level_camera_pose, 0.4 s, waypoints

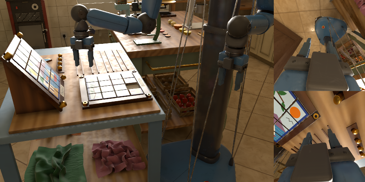R -248 445 1137, -1 100 -7, -98 1 18, 56. L 351 450 916, 0 100 0, -70 0 71, 56. Base. Camera 1399, -1 46 89, 100 1 0
R438611534499600493402501518056 L588613479500600500430500571056 B500500500

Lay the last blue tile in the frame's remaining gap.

R415611553498600506402500479056
